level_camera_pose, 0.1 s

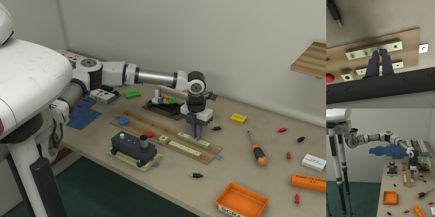R 74 850 1108, 0 100 -1, 80 -1 -60, 8. Camera 892, -3 55 84, 100 6 0
R519713527500600499580499440008

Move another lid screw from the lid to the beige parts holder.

R519713527500600499580499440005
